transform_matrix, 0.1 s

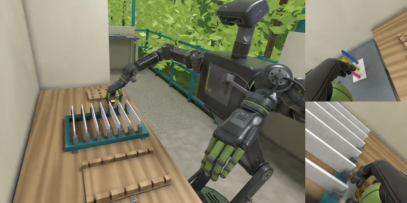R 451 -437 905, 0 0 -100, 100 0 0, 30, tips 16 25 124, 24 71 126, 7 70 125, -10 41 66, -22 39 60. L 349 338 1106, 0 0 -100, -97 -25 0, 96, tips 15 12 123, 21 -106 124, 4 -106 125, -13 -107 122, -28 -104 102. Base. Camera 667 615 1434, -36 -83 -43, -93 37 7
right matrix: -0.003 1.000 -0.003 0.451 1.000 0.003 0.003 -0.437 0.003 -0.003 -1.000 0.905; gripper: 0.030; thumb: 0.016 0.025 0.124; index: 0.024 0.071 0.126; middle: 0.007 0.070 0.125; ring: -0.010 0.041 0.066; little: -0.022 0.039 0.060
left matrix: 0.250 -0.968 -0.004 0.349 -0.968 -0.250 0.000 0.338 -0.001 0.004 -1.000 1.106; gripper: 0.096; thumb: 0.015 0.012 0.123; index: 0.021 -0.106 0.124; middle: 0.004 -0.106 0.125; ring: -0.013 -0.107 0.122; little: -0.028 -0.104 0.102
base: 0.000 0.000 0.000

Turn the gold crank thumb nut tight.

right matrix: -0.005 1.000 -0.004 0.444 1.000 0.005 0.005 -0.448 0.005 -0.004 -1.000 0.905; gripper: 0.031; thumb: 0.015 0.024 0.124; index: 0.024 0.070 0.126; middle: 0.007 0.070 0.126
left matrix: 0.250 -0.968 -0.003 0.348 -0.968 -0.250 0.000 0.338 -0.001 0.003 -1.000 1.106
base: 0.000 0.000 0.001
